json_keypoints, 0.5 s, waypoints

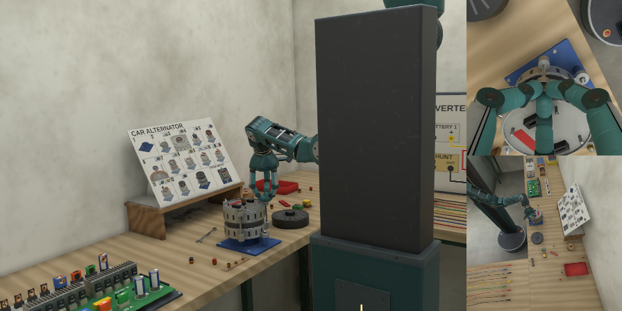R 192 506 147, -1 1 -100, -90 -44 1, 3, tips 0 -11 153, 9 5 152, -7 4 151. Base. Camera -967 -376 552, 74 65 -18, 65 -76 -6
{"arm": {"points": [193.2, 504.5, 267.3, 202.2, 510.7, 147.2, 181.2, 500.3, 147.4], "thumb": [0.0, -11.3, 152.9], "index": [8.9, 5.1, 152.4], "middle": [-7.4, 4.3, 151.3]}, "base": [0.0, 0.0, 0.000]}

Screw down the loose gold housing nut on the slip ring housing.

{"arm": {"points": [193.2, 505.4, 273.1, 203.4, 507.1, 153.0, 180.7, 504.3, 153.2], "thumb": [0.0, -10.0, 152.4], "index": [8.1, 4.8, 152.2], "middle": [-9.8, 5.9, 154.0]}, "base": [0.1, 0.0, 0.000]}
